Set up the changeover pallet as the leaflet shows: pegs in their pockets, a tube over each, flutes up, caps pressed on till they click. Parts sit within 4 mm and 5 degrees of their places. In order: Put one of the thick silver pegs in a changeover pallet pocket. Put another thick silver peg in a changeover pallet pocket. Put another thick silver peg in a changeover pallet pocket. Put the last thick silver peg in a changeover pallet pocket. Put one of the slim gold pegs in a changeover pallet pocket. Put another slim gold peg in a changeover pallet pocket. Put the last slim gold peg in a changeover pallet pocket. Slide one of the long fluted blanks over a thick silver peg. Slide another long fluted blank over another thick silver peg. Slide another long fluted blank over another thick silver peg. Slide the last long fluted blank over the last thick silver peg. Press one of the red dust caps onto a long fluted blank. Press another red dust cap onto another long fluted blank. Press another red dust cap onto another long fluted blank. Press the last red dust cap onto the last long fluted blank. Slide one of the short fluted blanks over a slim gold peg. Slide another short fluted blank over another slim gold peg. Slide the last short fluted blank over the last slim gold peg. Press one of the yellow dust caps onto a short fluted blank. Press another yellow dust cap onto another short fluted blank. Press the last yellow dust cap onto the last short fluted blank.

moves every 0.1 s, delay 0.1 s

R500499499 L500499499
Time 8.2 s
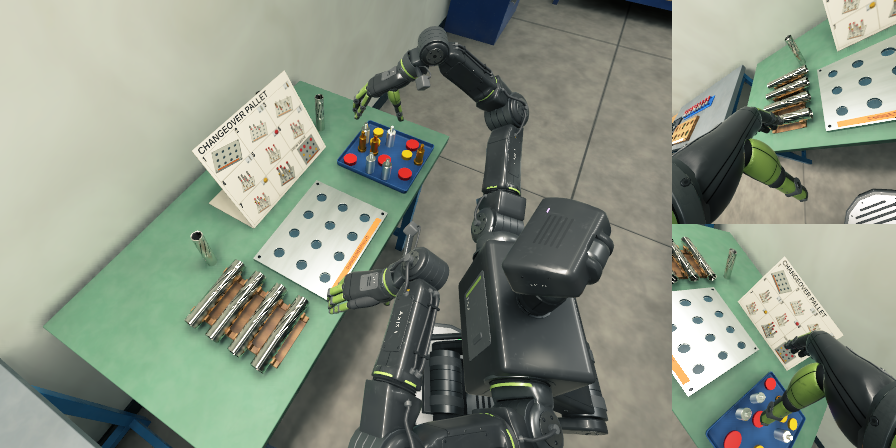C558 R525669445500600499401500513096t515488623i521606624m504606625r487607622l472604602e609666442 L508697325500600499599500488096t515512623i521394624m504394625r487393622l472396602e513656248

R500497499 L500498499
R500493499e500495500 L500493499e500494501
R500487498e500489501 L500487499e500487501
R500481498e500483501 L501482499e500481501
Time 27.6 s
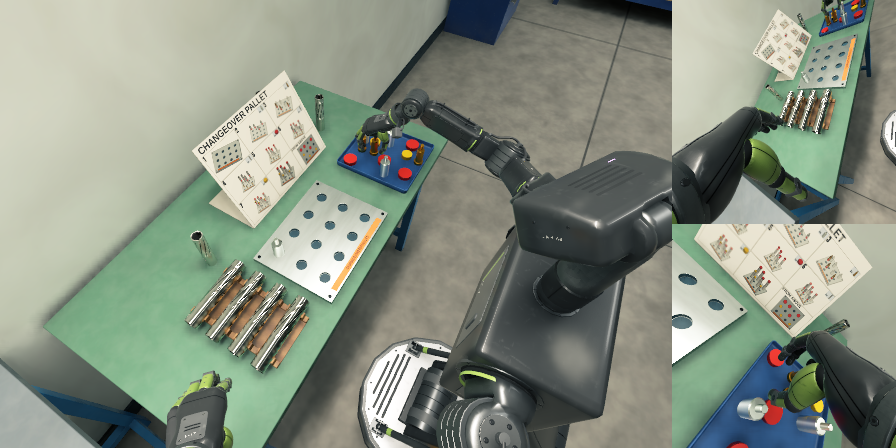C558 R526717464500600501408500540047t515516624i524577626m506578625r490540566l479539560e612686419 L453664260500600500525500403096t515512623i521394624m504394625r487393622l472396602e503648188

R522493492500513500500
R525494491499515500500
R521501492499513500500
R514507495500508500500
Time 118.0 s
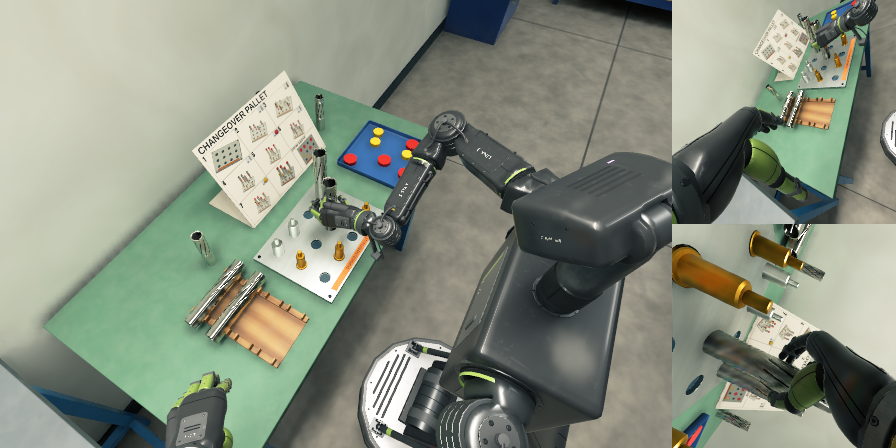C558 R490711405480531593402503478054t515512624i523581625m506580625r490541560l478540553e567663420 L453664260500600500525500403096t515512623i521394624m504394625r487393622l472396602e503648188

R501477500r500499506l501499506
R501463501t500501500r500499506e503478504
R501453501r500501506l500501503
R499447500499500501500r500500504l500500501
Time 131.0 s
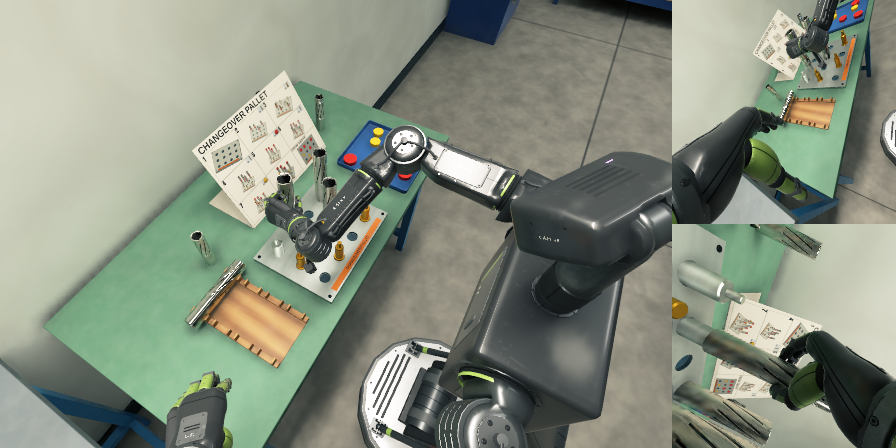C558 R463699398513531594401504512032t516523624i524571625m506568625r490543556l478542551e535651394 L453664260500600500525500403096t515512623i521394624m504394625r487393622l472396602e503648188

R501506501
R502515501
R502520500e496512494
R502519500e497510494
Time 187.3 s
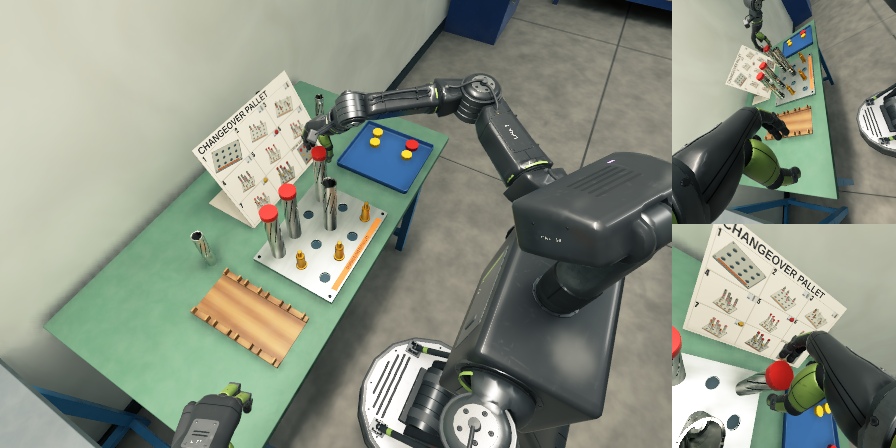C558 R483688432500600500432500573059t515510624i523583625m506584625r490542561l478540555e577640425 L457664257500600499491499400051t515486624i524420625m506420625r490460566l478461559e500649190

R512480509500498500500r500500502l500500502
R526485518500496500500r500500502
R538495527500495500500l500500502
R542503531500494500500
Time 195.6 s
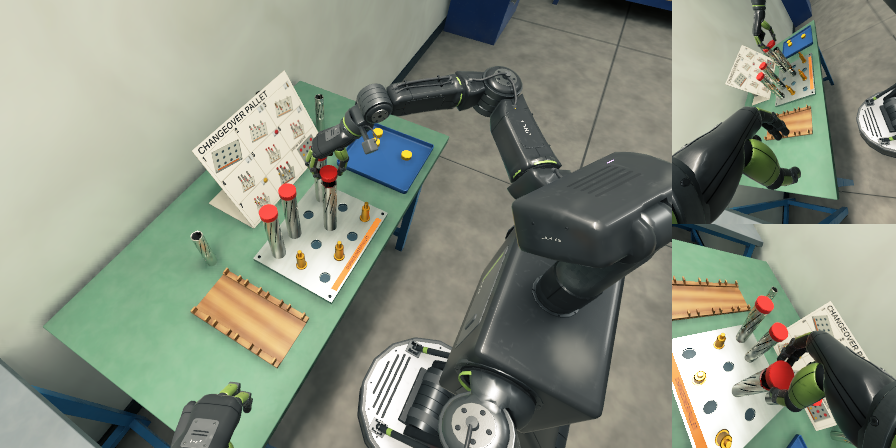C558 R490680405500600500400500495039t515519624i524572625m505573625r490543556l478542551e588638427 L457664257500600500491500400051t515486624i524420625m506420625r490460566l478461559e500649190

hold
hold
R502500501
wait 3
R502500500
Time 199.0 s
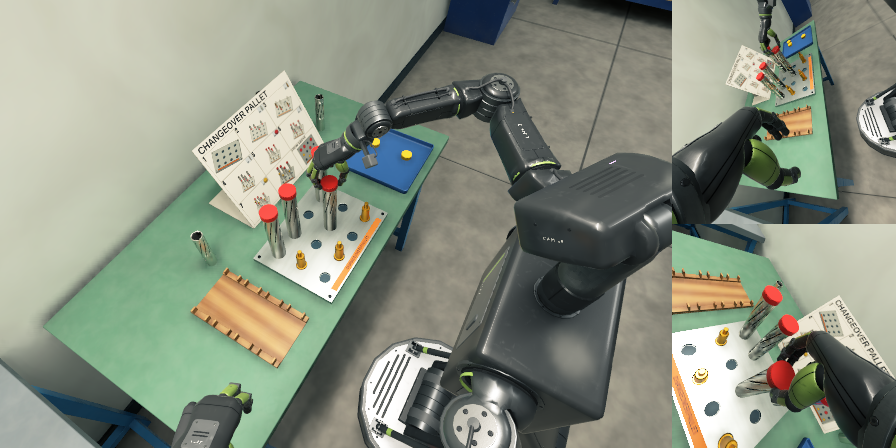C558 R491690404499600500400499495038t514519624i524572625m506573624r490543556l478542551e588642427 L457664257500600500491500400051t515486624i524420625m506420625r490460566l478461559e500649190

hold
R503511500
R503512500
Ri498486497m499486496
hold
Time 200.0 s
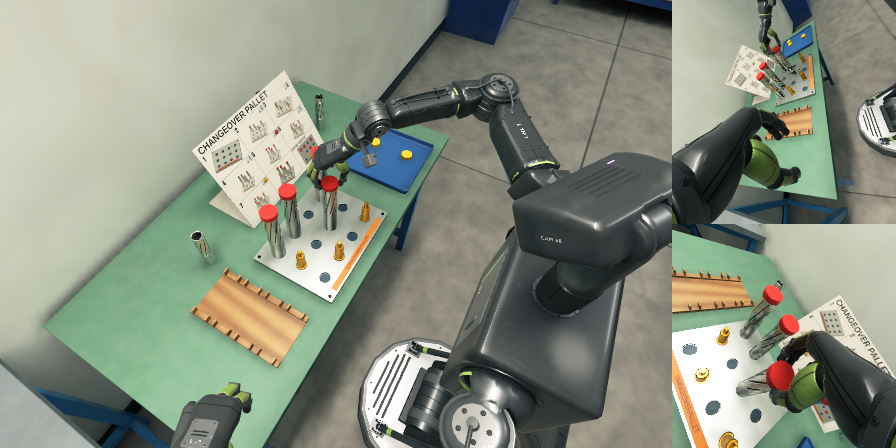C558 R491689404500600500400500495042t514517624i524573625m506574624r490543556l478542551e588641427 L457664258500600500491500400051t515486624i524420625m506420625r490460566l478461559e500650190

Rt500492500i500509500m500509500r500499502l500499501
R503498499t501492500i499510500m500510500r500497503l501497503
Rt501496500i500506500m500505500r500499505l501498505
Rr500499503
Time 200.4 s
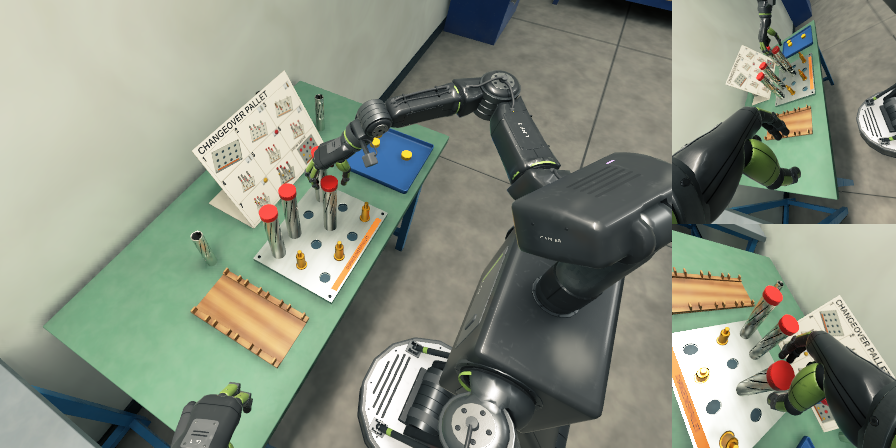C558 R491689404500600500400500495059t515509624i524583625m506584625r490541559l478539554e589640427 L457664257500600500491500400051t515486624i524420625m506420625r490460566l478461559e500650190

R501491501m500499501r500500502
R501481500t500501500r500501504l500501503
R501469500r500500504
R501462500l500500503
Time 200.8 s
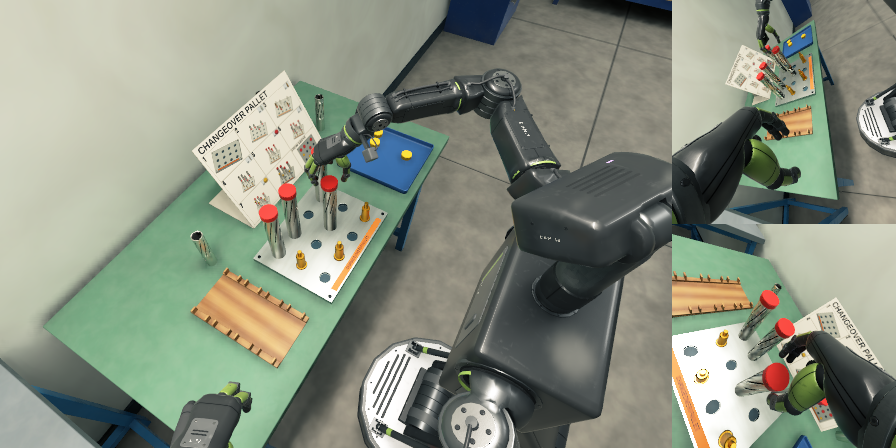C558 R491681404500600500400500495058t515510624i524583625m506583625r490541564l478540558e589638427 L457664257500600500491500400051t515486624i524420625m506420625r490460566l478461559e500650190

R501466501
R501474500r500499501
R501485500r500499501
hold
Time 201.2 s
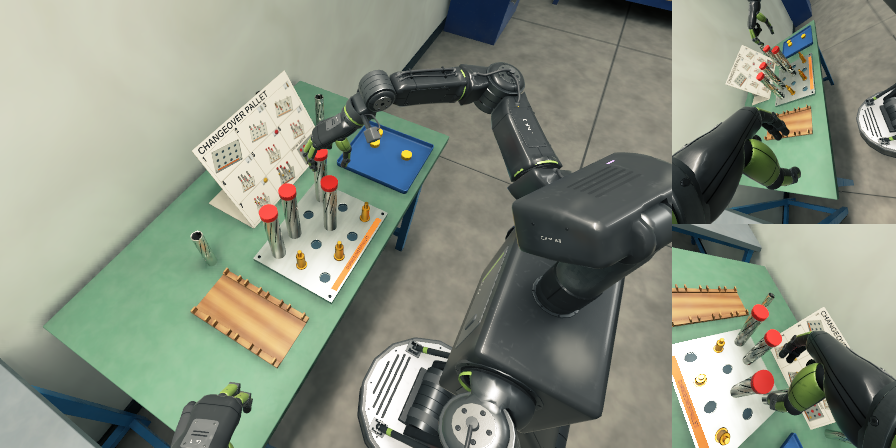C558 R491670404500600500400500495057t515511624i524583625m506583625r490540565l478539559e588634426 L457664257500600500491500400051t515486624i524420625m506420625r490460566l478461559e500650190

Rr500500501
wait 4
R502499501
hold
hold
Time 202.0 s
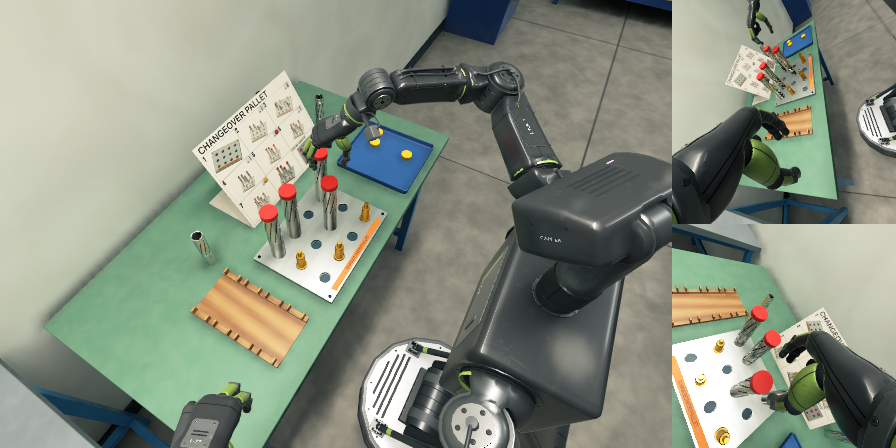C558 R491670404500600500400500495057t515511624i524583625m506583625r490540566l478539559e588634426 L457664257500600500491500400051t515486624i524420625m506420625r490460566l478461559e500650190

hold
B501499501
B504493506
B508484514
B514474522
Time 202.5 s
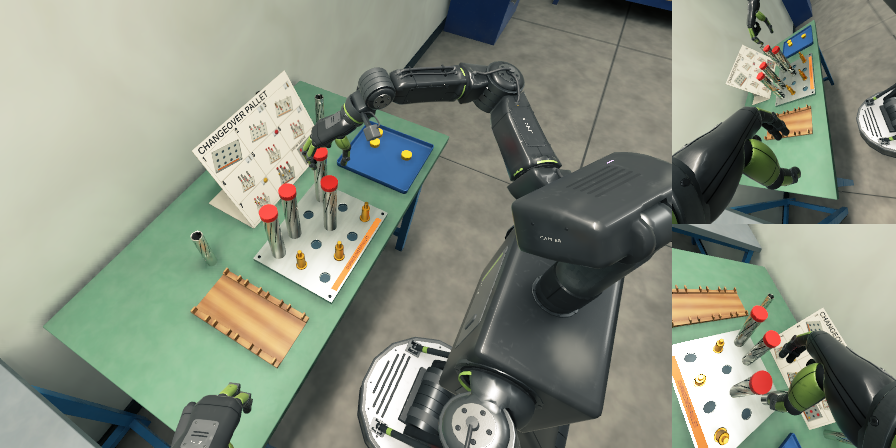C558 R490670404500600500400500494057t515511624i524583625m506583625r490540566l478539559e585635430 L457664257500600500492500400051t515486624i524420625m506420625r490460566l478461559e502650192

B519466528
B524458535
B527453540
B530448545
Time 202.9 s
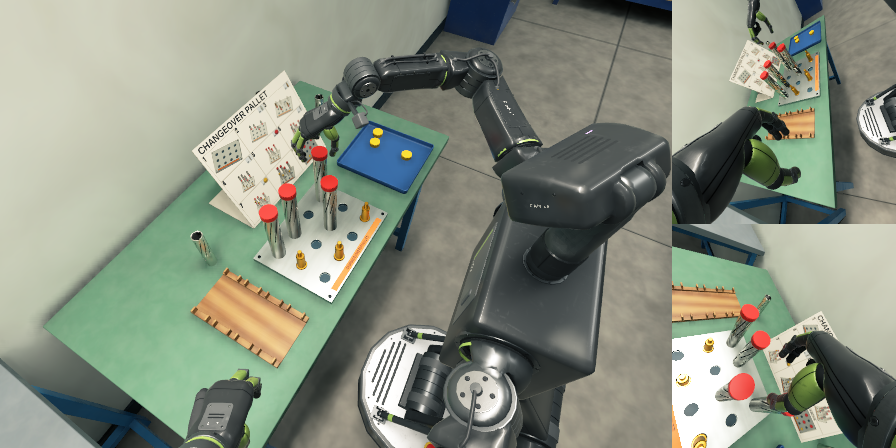C558 R481670415500600500401500485057t515511624i524583625m506583625r490540566l478539559e572635450 L462664265500600500501500400051t515486624i524420625m506420625r490460566l478461559e513650205

B532445548
B534443550
B534443549
B533444548
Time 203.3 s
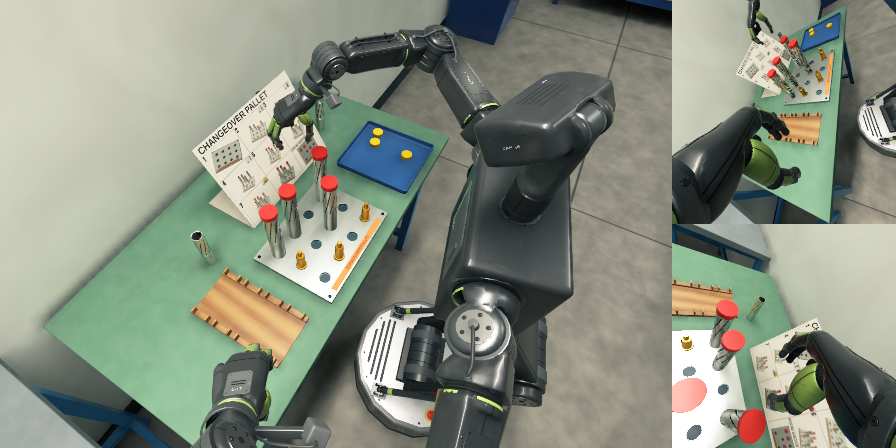C558 R463670426500600500404500470057t515511624i524583625m506583625r490540566l478539559e548634475 L467664276500600500516500401051t515486624i524420625m506420625r490460566l478461559e527650224

B531447546
B528451542
B524457537
B521464532
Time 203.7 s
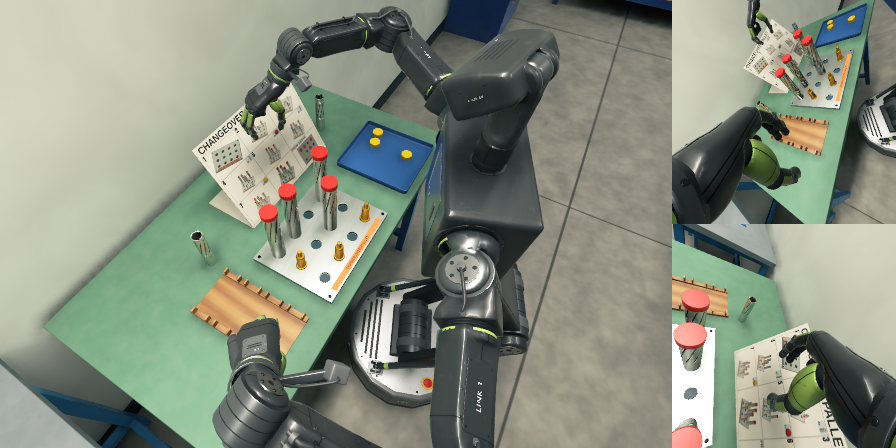C558 R446670436500600500409500458057t515511624i524583625m506583625r490540566l478539559e525634494 L470664287500600499529499404051t515486624i524420625m506420625r490460566l478461559e537649242

B516472525
B511480517
B505489509
hold
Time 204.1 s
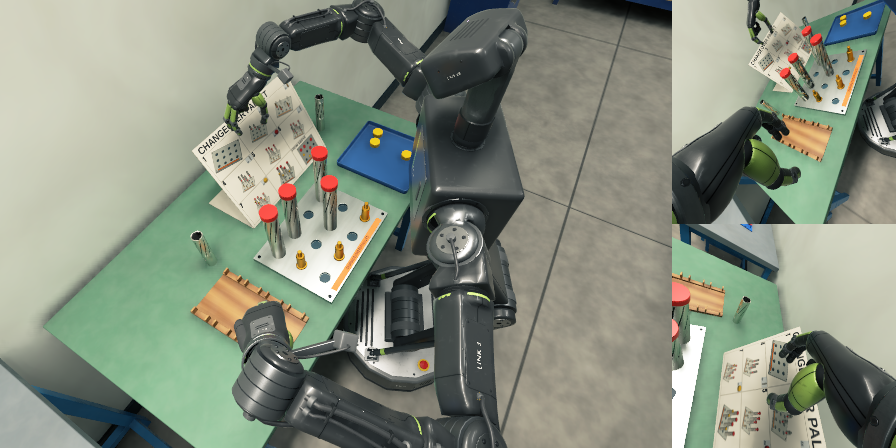C558 R437670439500600500412500452057t515511624i524583625m506583625r490540566l478539559e514634501 L471664292500600499535499406051t515486624i524420625m506420625r490460566l478461559e541649250

hold
hold
hold
hold
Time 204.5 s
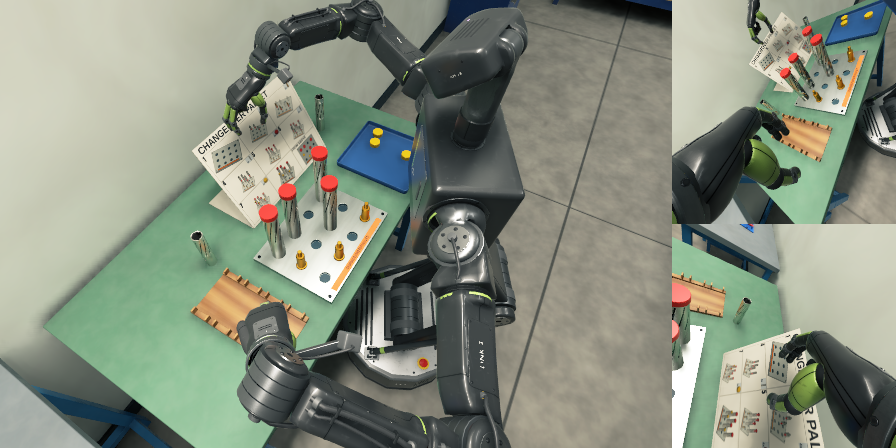C558 R438670438500600500413500452057t515511624i524583625m506583625r490540566l478539559e514634501 L472664291500600500536500407051t515486624i524420625m506420625r490460566l478461559e540650250

hold
hold
hold
hold
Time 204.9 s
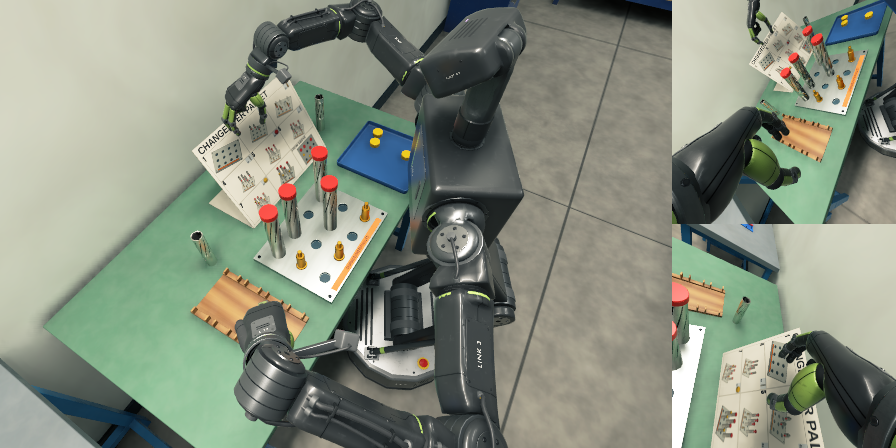C558 R437670439500600500413500452057t515511624i524583625m506583625r490540566l478539559e514634501 L471664292500600500536500407051t515486624i524420625m506420625r490460566l478461559e540650250

hold
R494501489500499500500t500504500i499498500m500498499
R487503476500498500500t501513499i499493500m500494499r500500498l501500499
R482507465500498500500t500505500i500497500m500498500r500500499l501500500
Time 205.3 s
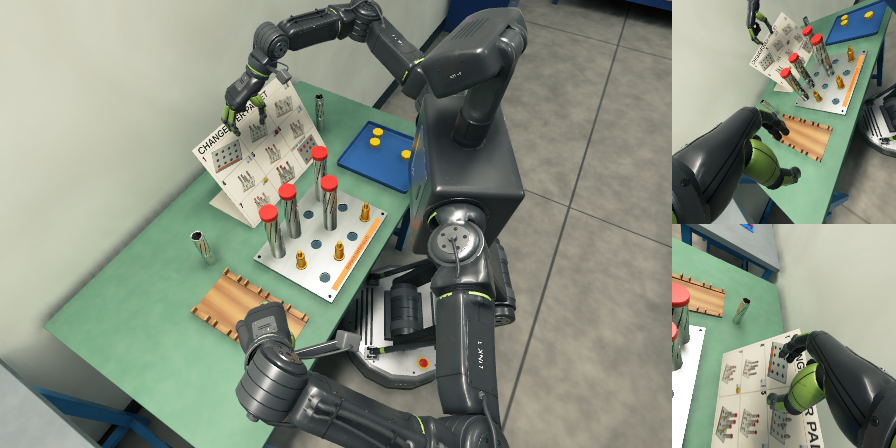C558 R435671435500600500413500451054t515512624i524582625m506582625r490540566l478539559e510634497 L472664292500600500536500407051t515486624i524420625m506420625r490460566l478461559e540650250

R478511458500497500500t501515498i500492499m500492499r500500498l501500499
R477513455500497501500t500496500i501500500m500500501r500500501l500500501e468500465
R477513455500497501500i500501500e471500463
R477513456500497501500t499492501i500503501
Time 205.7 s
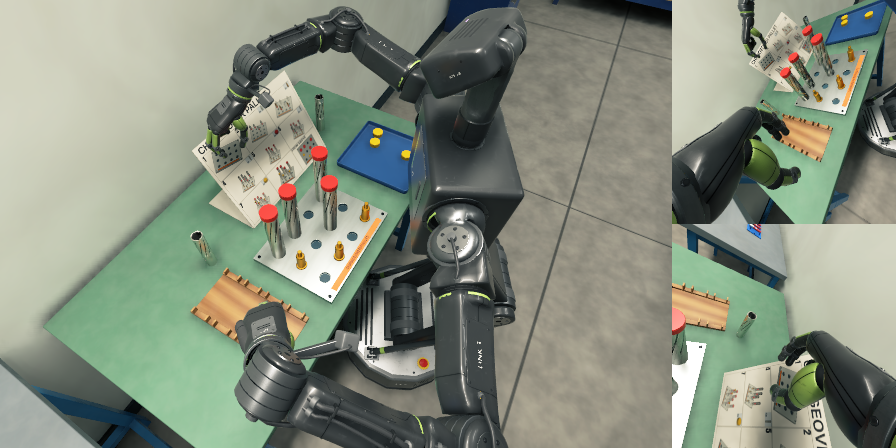C558 R425676417500600500415501447040t515521623i524576625m506577625r490540565l479539559e497634483 L471664292500600500536500407051t515486624i524420625m506420625r490460566l478461559e540650250

R477513456500497501500m500501500
R476513456499497501500
R476513456499496501500
R477515456500497501500e482511449
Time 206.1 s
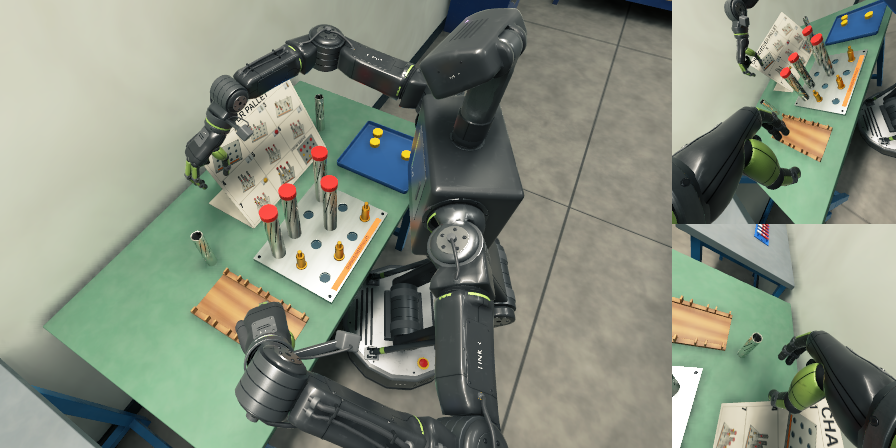C558 R415682397501600500418501443048t515515624i524579626m506579625r490540566l479539560e486639463 L472664292500600500536500407051t515486624i524420625m506420625r490460566l478461559e540650250

R478518457500497501500e485511445
R480526463500497502500
R485534472
R491533484500499501500
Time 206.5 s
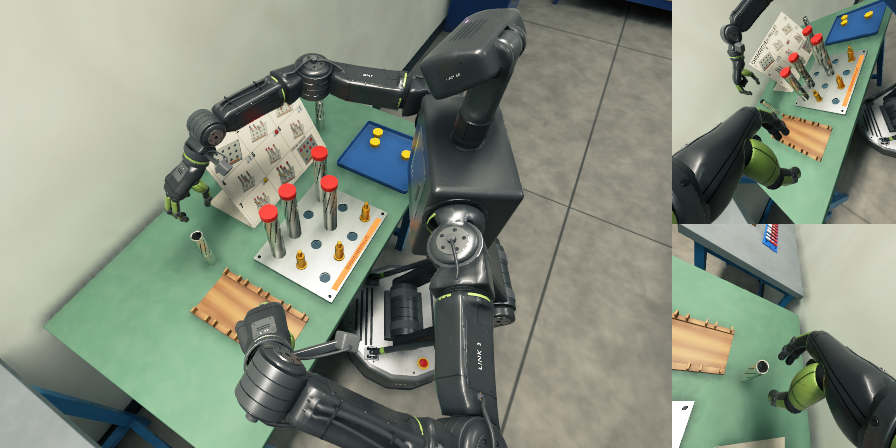C558 R405693379500600500421501439048t515515624i524579626m506579625r490540566l479539560e481646442 L472664291500600500536500407051t515486624i524420625m506420625r490460566l478461559e540650250

R496527494
R500514500
R502504501
hold
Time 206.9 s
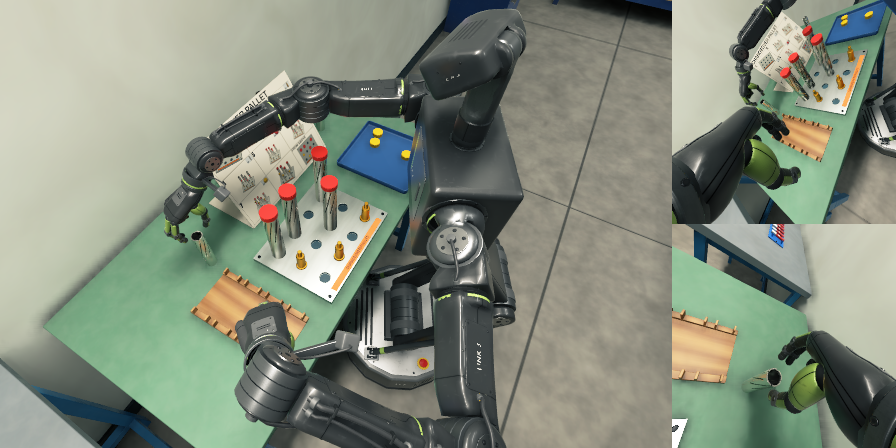C558 R403702375500600500421500438048t515515624i524579626m506579625r490540566l479539560e481651439 L471664292500600500535500407051t515486624i524420625m506420625r490460566l478461559e540650250

hold
R501510501t500505500i500494500m500495500
R500520500
R501523501t500505500i500494500m500495500
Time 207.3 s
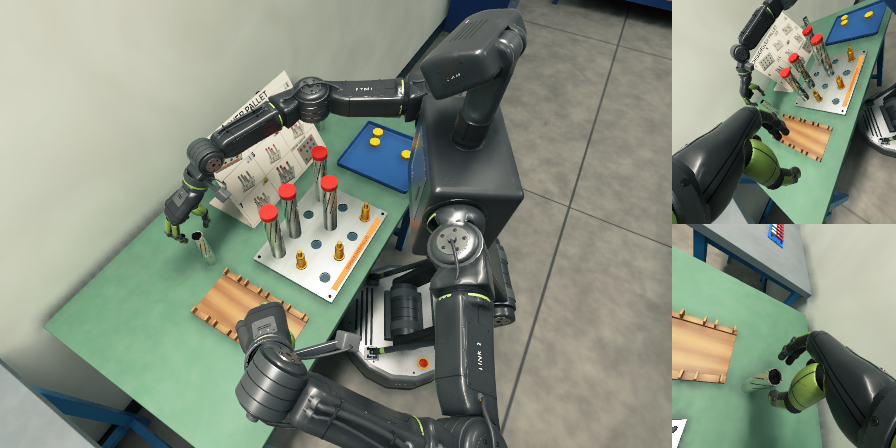C558 R403706375500600500421500439044t515517624i524576626m506576625r490540566l479539560e481654438 L472664292500600500536500407051t515486624i524420625m506420625r490460566l478461559e540650250

R501519501t500504500i500494500m500495500
R501511502t500504500i500494500m500495500
R502503501t500504500i500494500m500495500
Rt500504500i500494500m500495500
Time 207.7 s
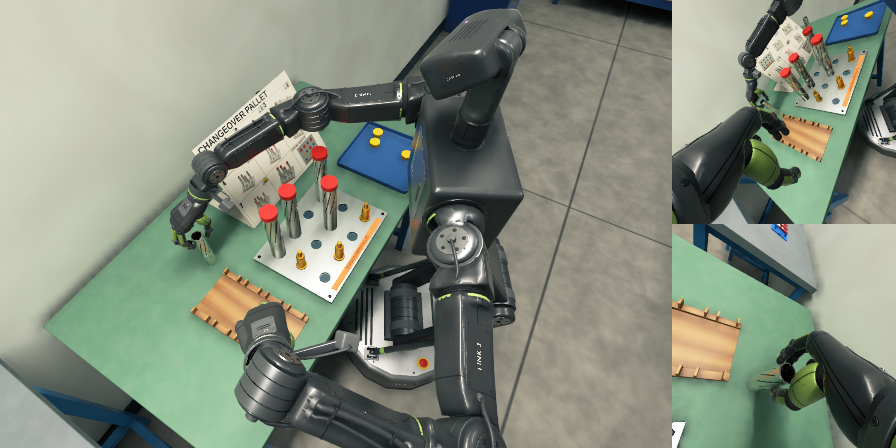C558 R403713375500600500421500439031t515522624i524568626m506570625r490540566l479539560e481657437 L471664292500600500536500407051t515486624i524420625m506420625r490460566l478461559e540650250

Rt500504500i500494500m500495500
Rt500499500i500499500m500497500
Rt501508498i499496498m500497498r500500499l500500499
Rt502517496i499493497m500494497r500500497l500500497
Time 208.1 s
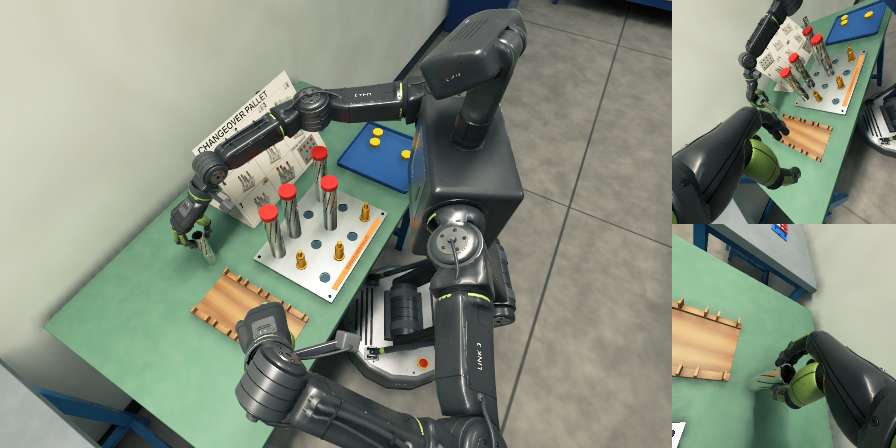C558 R403713375500600500421500439027t515523624i524564626m506566626r490540566l479539559e481657437 L472664292500600500536500407051t515486624i524420625m506420625r490460566l478461559e540650250

Rt502523493i498490496m499491496l501500497
Rt502521494r500500497
Ri498489497m499490496r500500497l501501498
Rl500500498
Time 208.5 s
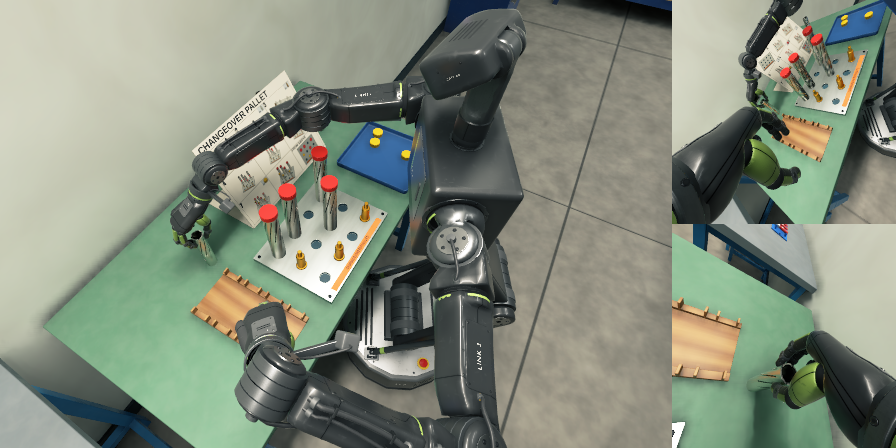C558 R403713375500600500421500439024t515526624i523564625m506566625r490540562l479540556e481657437 L471664292500600500536500407051t515486624i524420625m506420625r490460566l478461559e540650250

R502496501r500500497l500500498
R503484500t501520494r500500497l500500498
R507472497499499500500t500514497i499492498m501493498l500501498e499481503
R521468489499496500500t501516496m500492498r500501497l500501498e499478511
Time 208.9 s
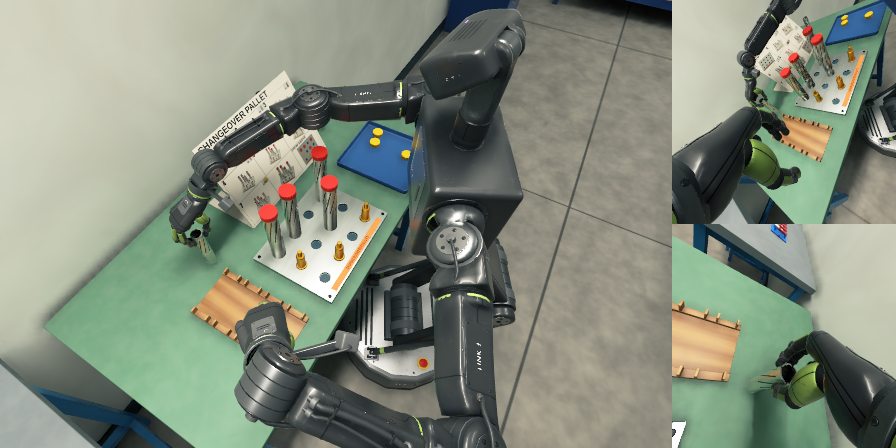C558 R404707375500600500421500438024t515526624i524564625m506566625r490540559l479540553e481653439 L471664292500600500536500407051t515486624i524420625m506420625r490460566l478461559e540649250

R535470481500493500500t501515496l500501498e501481514
R543477476500492500500t502518495i499491497m500491496e501484511
R546480475500492500500t502520494i499490497m500490496r499501499l500501499e501484507
R549484479500491499500t502521494i498490497e502486509
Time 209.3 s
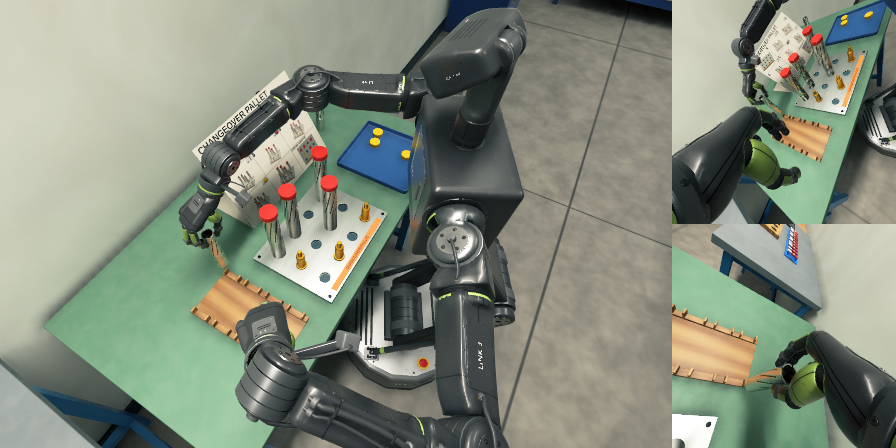C558 R420698365499600500429500430024t514526624i524563625m506566625r490541557l478541551e481645445 L472664292500600500536500407051t515486624i524420625m506420625r490460566l478461559e540649250

R550484484500490499500r500502499e503485511
R551483492499490500500e504485516
R552483501499491500500e505486520
R552483509500491499500e507487524
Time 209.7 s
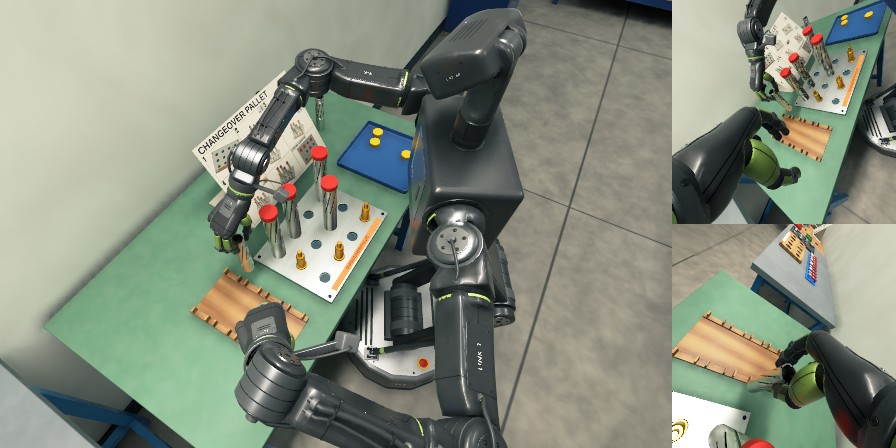C558 R442691360499600500439499420024t514526624i524563625m506566625r490543556l478542551e483638453 L471664292500600500536500407051t515486624i524420625m506420625r490460566l478461559e540650250

R551484515500491499500e508489526
R550485519500491499500e510490529
R548487520500491499500e511490528
R538495517500493499500
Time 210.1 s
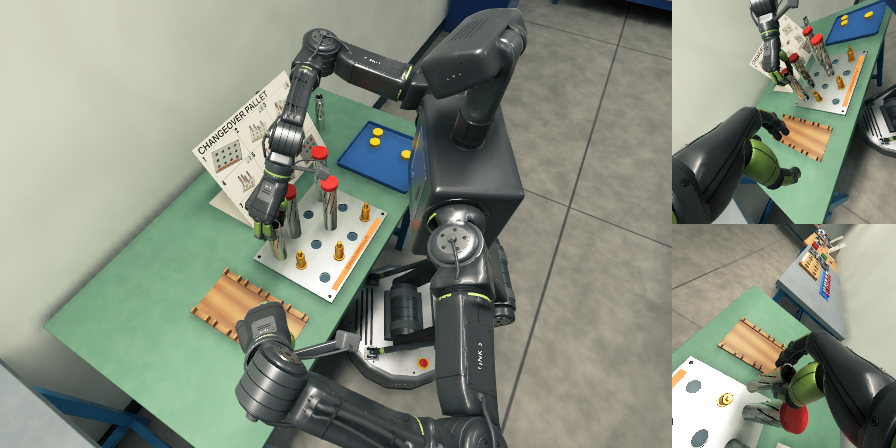C558 R464686368499600500451499413024t514526624i523563625m506566625r490543556l478542551e488633465 L472664292500600500536500407051t515486624i524420625m506420625r490460566l478461559e540650250

R526503512500495499500
R513504506
hold
hold
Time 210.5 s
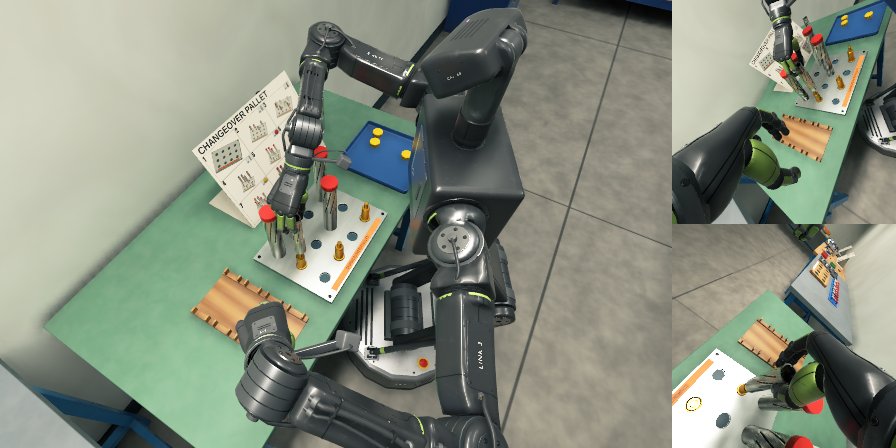C558 R470687371500600500454499411024t514526624i523563625m506566625r490543556l478542551e489634469 L471664292500600500536500407051t515486624i524420625m506420625r490460566l478461559e540650250

hold
R501505500
R501512499
R501514499501500500500
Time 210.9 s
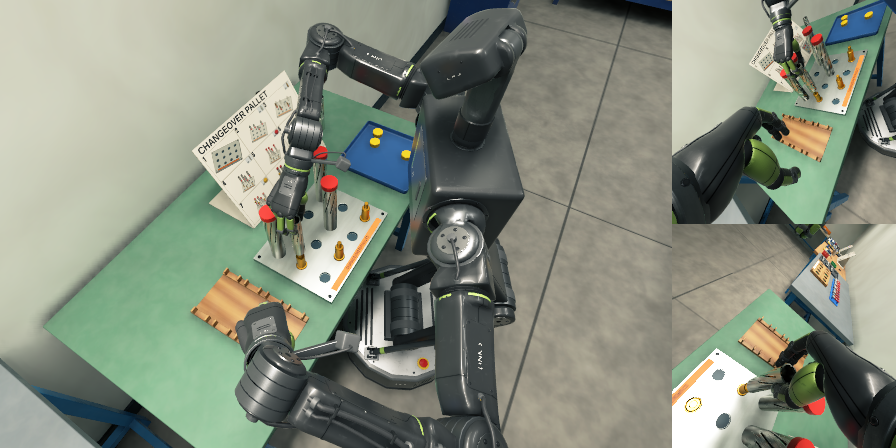C558 R470690370500600500454500411024t514526624i523563625m506566625r490543556l478542551e488636468 L472664292500600500536500407051t515486624i524420625m506420625r490460566l478461559e540650250

R501512500
R501506500
hold
hold
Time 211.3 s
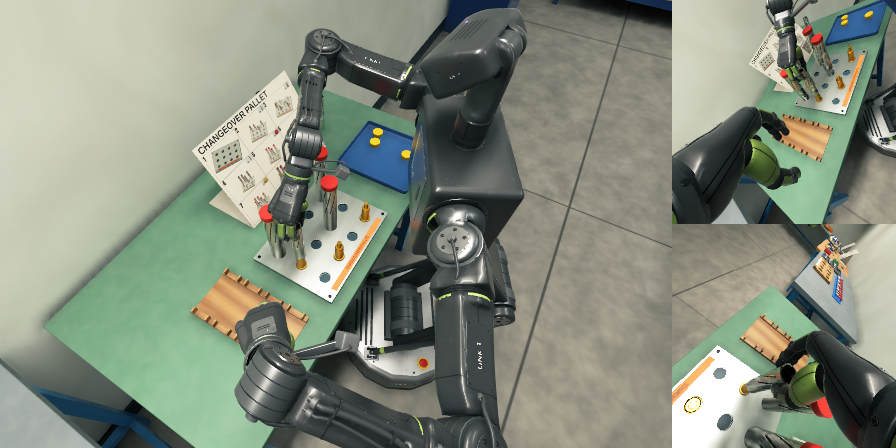C558 R470694370500600501454501411024t514526624i523563625m506566625r490543556l478542551e488637467 L471664292500600500536500407051t515486624i524420625m506420625r490460566l478461559e540650250

hold
hold
hold
hold
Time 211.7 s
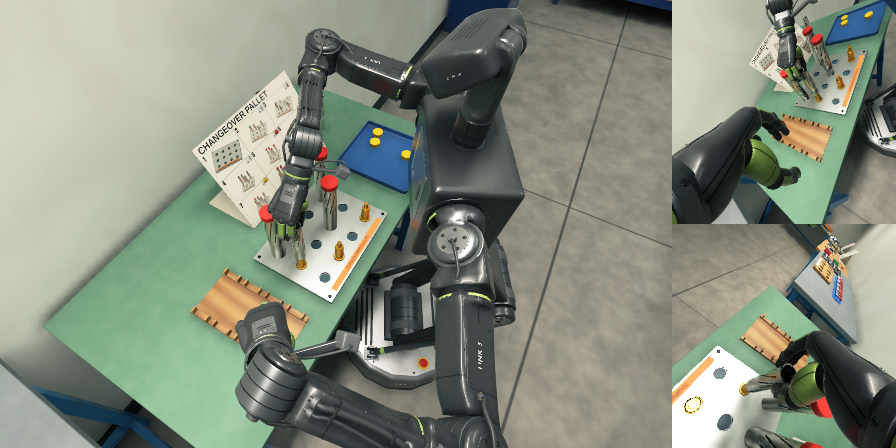C558 R470694370500600501454501411024t514526624i523563625m506566625r490543556l478542551e488637467 L472664292500600500536500407051t515486624i524420625m506420625r490460566l478461559e540650250

R500498502
hold
R501498501
hold
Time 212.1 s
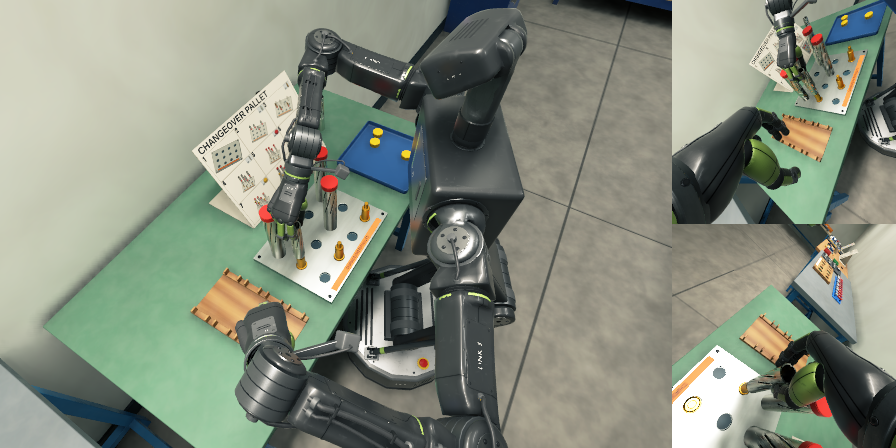C558 R470694370500600501454501411024t514526624i523563625m506566625r490543556l478542551e488637468 L472664292500600500536500407051t515486624i524420625m506420625r490460566l478461559e540650250

hold
R501501501
R501503501499500499500
R502504501
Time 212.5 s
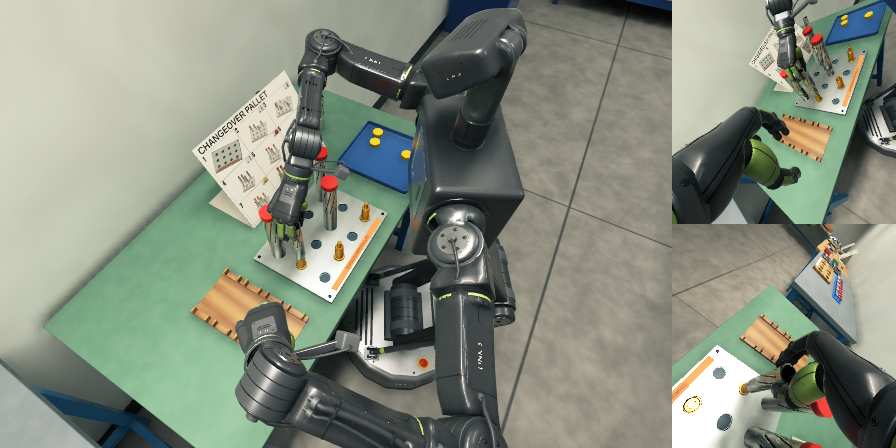C558 R470695370501600500454500411024t514526624i523563625m506566625r490543556l478542551e488638468 L472664292500600500536500407051t515486624i524420625m506420625r490460566l478461559e540650250

R501504502
R501504501
R501503501
R502501501
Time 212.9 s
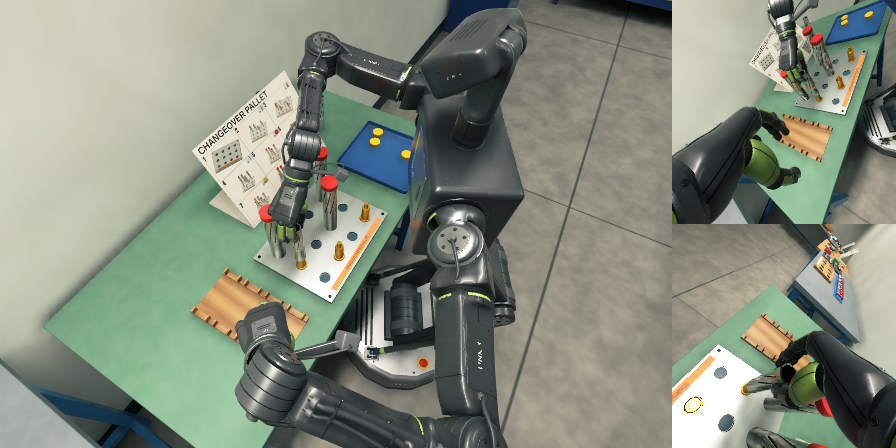C558 R470697370501600500454500411024t514526624i523563625m506566625r490543556l478542551e487640468 L472664292500600500536500407051t515486624i524420625m506420625r490460566l478461559e540650250

hold
hold
R501509501
R501520501
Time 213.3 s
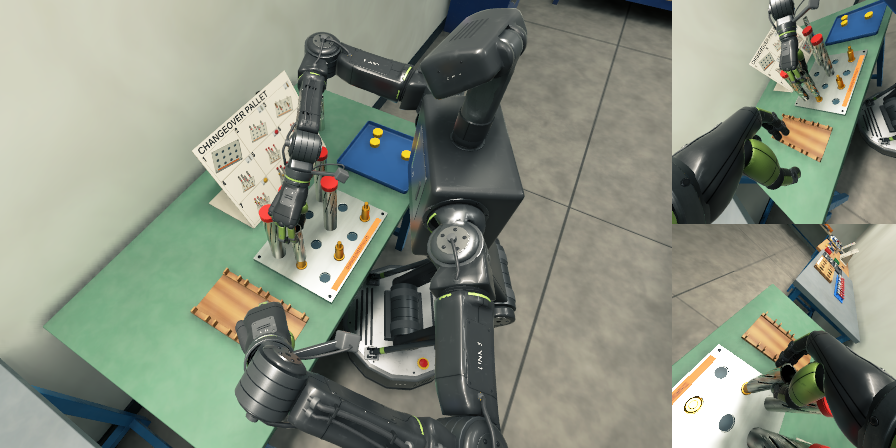C558 R470699370501600500454500411024t514526624i523563625m506566625r490543556l478542551e487641468 L472664292500600500536500407051t515486624i524420625m506420625r490460566l478461559e540650250

R502522501e497512495
R502518501e498508497 Le499500500
R501513501
R501510501
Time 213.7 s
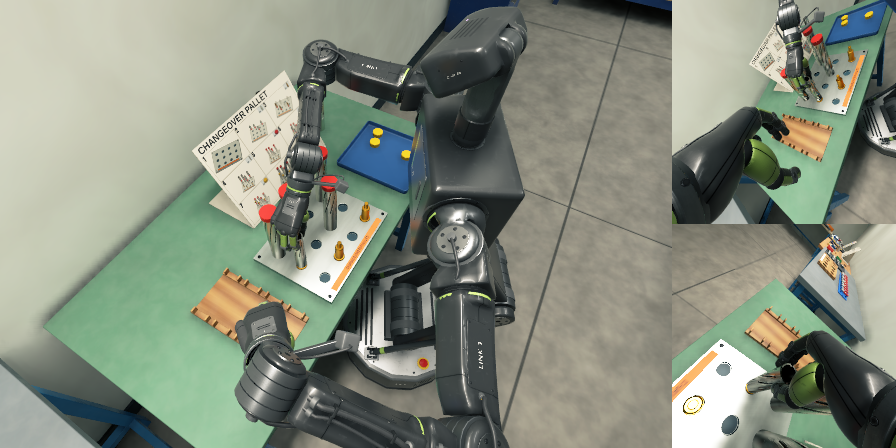C558 R470708370501600500454501411024t514526624i523563625m506566625r490543556l478542551e486646467 L471664292500600500535500407051t515486624i524420625m506420625r490460566l478461559e540650250

hold
hold
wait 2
R501500501t501511498i499495499m500495498
Rt500499500i500499500m500499500
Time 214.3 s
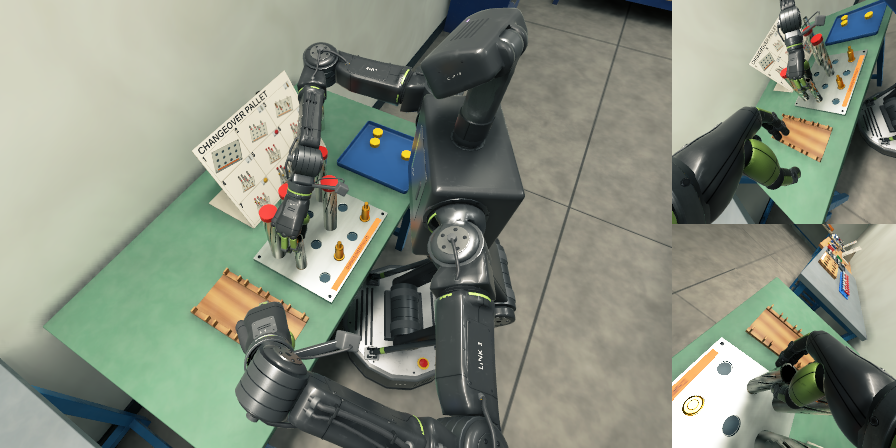C558 R470709370501600500454500411025t514525624i523564626m506566625r490543556l478542551e486646467 L472664292500600500536500407051t515486624i524420625m506420625r490460566l478461559e540650250

Rt500498500i500502500m500502500
Rt500496500i500504500m500504500
Rt500491500i500514500m500511500r500499502l500499501
Rr500497503l500500503
R501498501t501500500i500505500m500503500r500498506l500499504
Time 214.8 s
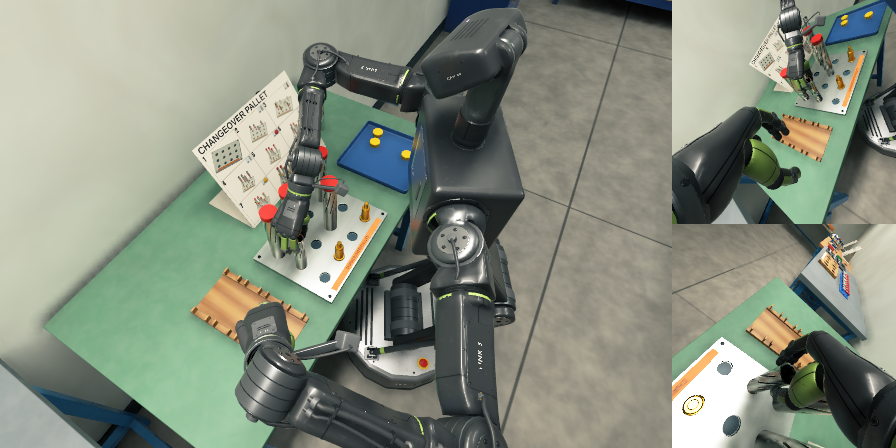C558 R470709370501600500454500411040t514519624i524573626m506574625r490542557l478541552e486646467 L471664292500600500536500407051t515486624i524420625m506420625r490460566l478461559e540650250

R501489501t501498500i500503500m500503500r500499504
R501476501r500500503l501498505
R501462501r500500502l501498503
R501451502t500499500r500500502l501499503
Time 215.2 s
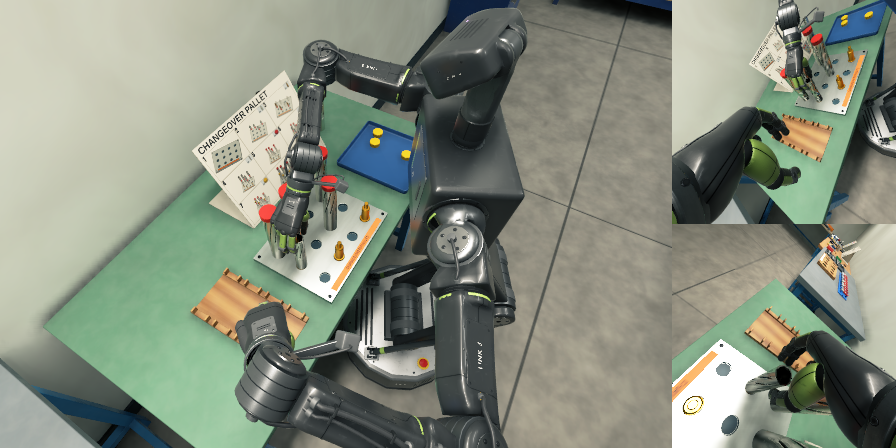C558 R470702370501600500454500411047t515516624i524578626m506578626r490540562l478540557e487641468 L472664292500600500536500407051t515486624i524420625m506420625r490460566l478461559e540650250

R500446506r500500502l500500502e508468505
R499447513r500500502
R497454524500501500500r500500502
R494464536
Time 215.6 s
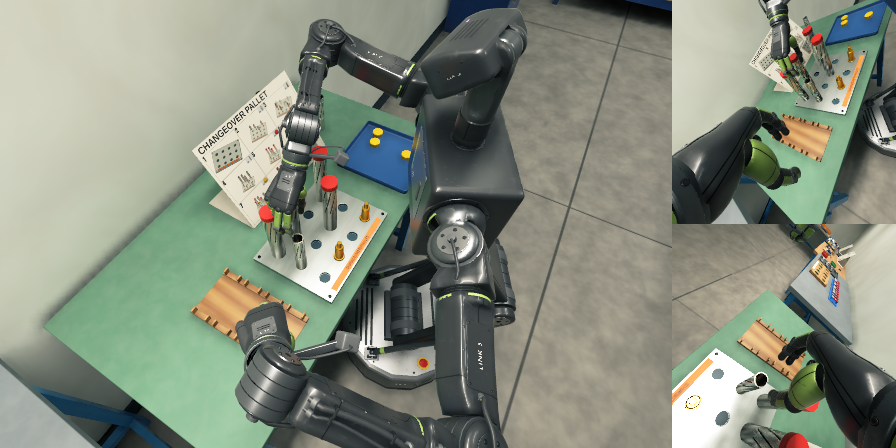C558 R469680374501600500454500411048t515515624i524578626m506579626r490540565l479539559e492630473 L472664291500600500536500407051t515486624i524420625m506420625r490460566l478461559e540650250

R493477546500502500500
R493489552
R493499554501502500500e526508536
R492504554
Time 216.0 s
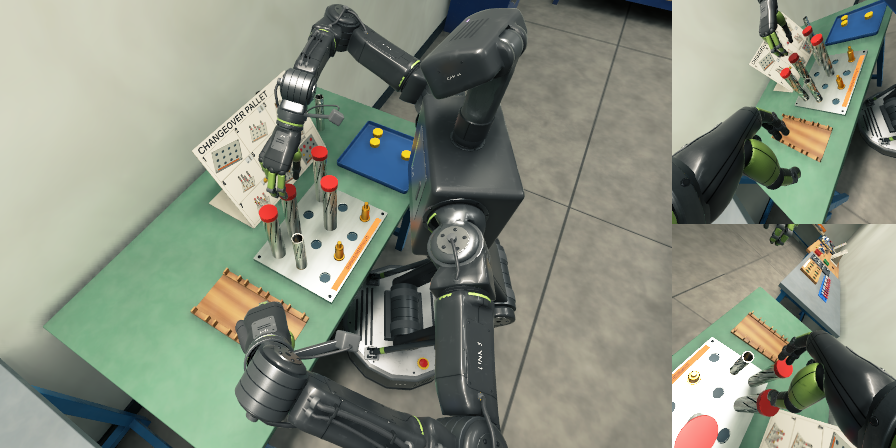C558 R466672394500600499452500412048t515515624i524578626m506579626r490540566l478539560e503632490 L472664292500600500535500407051t515486624i524420625m506420625r490460566l478461559e540650250

R493505553500502500500
R494505554500502500500
R495506554
R496506555501502500500e531511523
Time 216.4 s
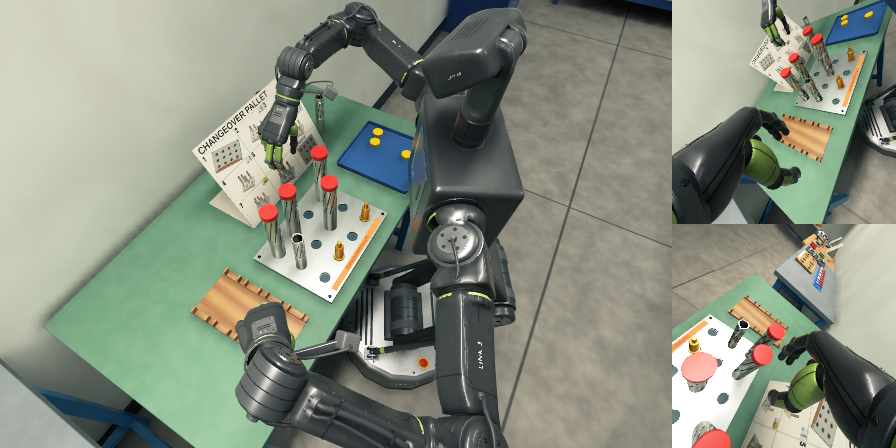C558 R463674417500600500450500414048t515515624i524578626m506579626r490540566l478539560e516639503 L472664292500600500536500407051t515486624i524420625m506420625r490460566l478461559e540650250

R498505555e533508521
R501505555500502500500
R503506554500502500500
R505506554500502500500
